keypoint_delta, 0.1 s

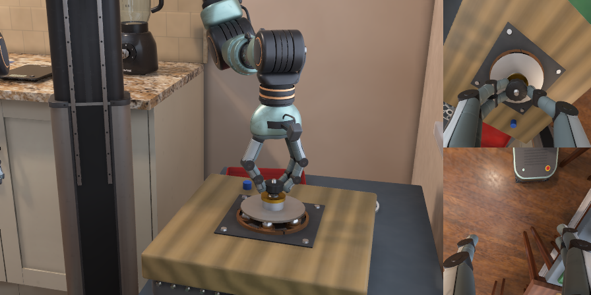R -444 355 865, 0 100 0, 99 0 17, 126, tips 0 -75 146, 12 74 147, -12 74 147. L 95 389 928, 0 100 0, -96 0 -29, 26, tips 0 22 146, 12 -21 146, -12 -20 146. Base. Camera 561, 0 33 94, 100 -1 0

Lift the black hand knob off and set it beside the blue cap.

R500500500500500500500500500 L502498500522501491477501509t500477491i500516495m500516495 B500500500
